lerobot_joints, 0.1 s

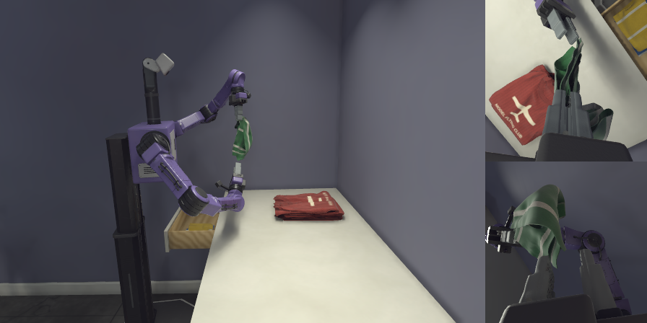R joints 41 41 100 99 52 -66 -35, 436 11 1091, 17 77 62, -17 64 -75, 30. L joints 109 33 112 87 -10 -141 -27, 462 94 1332, -1 -25 -97, -53 82 -20, 3. Torso joints 836. Base. Camera 282 -1547 1456, 11 97 -21, 99 -12 -3
{"right_j1.pos": 40.6, "right_j2.pos": 41.0, "right_j3.pos": 100.0, "right_j4.pos": 99.5, "right_j5.pos": 51.8, "right_j6.pos": -66.3, "right_j7.pos": -35.1, "right_grip.pos": 32, "left_j1.pos": 109.4, "left_j2.pos": 32.6, "left_j3.pos": 111.9, "left_j4.pos": 86.8, "left_j5.pos": -10.3, "left_j6.pos": -141.4, "left_j7.pos": -27.0, "left_grip.pos": 3, "t1.pos": 836.4, "forward.pos": 0.0, "left.pos": 0.0, "turn_left.pos": 0.0}

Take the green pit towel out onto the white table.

{"right_j1.pos": 41.0, "right_j2.pos": 40.5, "right_j3.pos": 100.1, "right_j4.pos": 99.3, "right_j5.pos": 51.9, "right_j6.pos": -65.6, "right_j7.pos": -35.2, "right_grip.pos": 28, "left_j1.pos": 109.5, "left_j2.pos": 32.6, "left_j3.pos": 111.9, "left_j4.pos": 86.8, "left_j5.pos": -10.3, "left_j6.pos": -141.4, "left_j7.pos": -27.1, "left_grip.pos": 0, "t1.pos": 836.4, "forward.pos": 0.0, "left.pos": 0.0, "turn_left.pos": 0.0}
